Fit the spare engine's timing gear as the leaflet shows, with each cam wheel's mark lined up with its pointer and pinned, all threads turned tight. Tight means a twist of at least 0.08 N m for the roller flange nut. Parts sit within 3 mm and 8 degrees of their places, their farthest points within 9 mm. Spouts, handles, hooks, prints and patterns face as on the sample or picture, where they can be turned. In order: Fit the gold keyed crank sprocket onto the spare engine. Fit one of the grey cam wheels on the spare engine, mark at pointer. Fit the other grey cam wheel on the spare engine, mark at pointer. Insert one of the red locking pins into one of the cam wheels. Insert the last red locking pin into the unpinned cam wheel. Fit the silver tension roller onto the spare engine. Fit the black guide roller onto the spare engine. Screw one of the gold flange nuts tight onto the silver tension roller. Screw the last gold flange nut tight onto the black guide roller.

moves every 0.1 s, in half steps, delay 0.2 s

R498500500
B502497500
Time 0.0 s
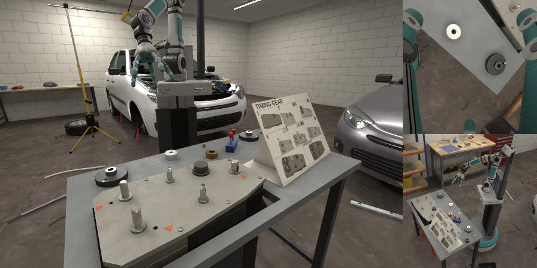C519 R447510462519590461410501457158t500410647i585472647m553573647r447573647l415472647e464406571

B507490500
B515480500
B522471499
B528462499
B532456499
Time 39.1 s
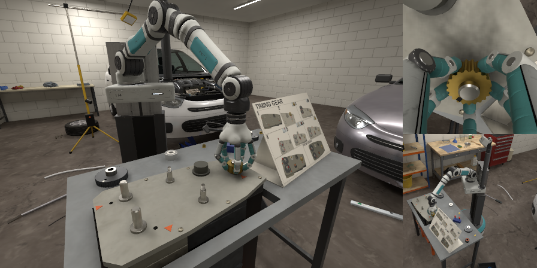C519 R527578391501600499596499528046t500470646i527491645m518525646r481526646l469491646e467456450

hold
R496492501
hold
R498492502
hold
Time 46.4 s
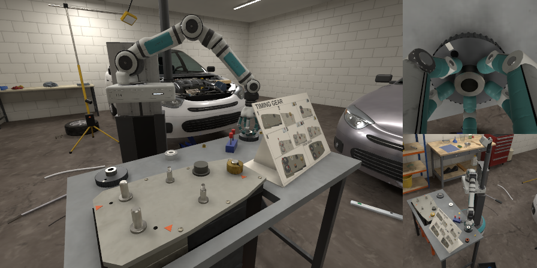C519 R566587503500600500425500566036t500473645i525492644m515521644r485520644l475492644e490456505

Rt500504501i503499501l497499501
Rt500504500
Rt500502500
R498500502t500511494i482506492m489485492r511485492l518506492
Rt500523486i467511480m479471479r521472480l534511480
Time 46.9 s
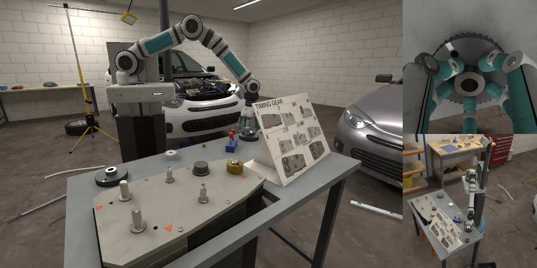C519 R566587503500600500425500566041t500474647i529491647m517524647r483524646l470490647e490456505

Rt500531478i459513468m475465467r525466468l541513468
Ri465512472m477467470r523469471l536511472
R498496500
Rt500529480l535509473
hold
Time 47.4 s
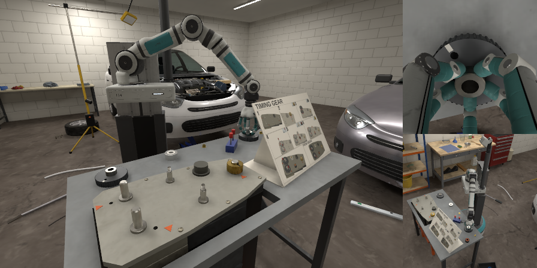C519 R566588503500600500425500566030t500478645i522492644m514519644r487519644l478494644e490456505

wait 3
R498494500
hold
hold
R498480500
R498462500
R496434499i466513473r521468471l536508473
R493408495500502500500
R485398483499506496500
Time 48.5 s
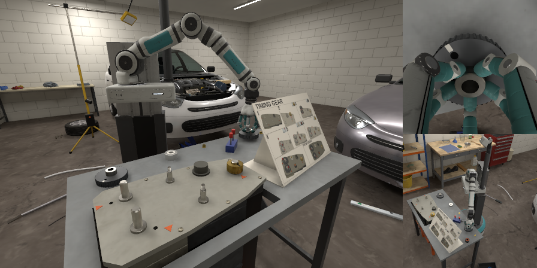C519 R566583503500600500425500566030t500478645i522492644m514520644r487519644l478494644e489453505

R471404468497512493500
R451420446498518489500
R436438427497524483500
R424464413497530481500
R421482408497532481500
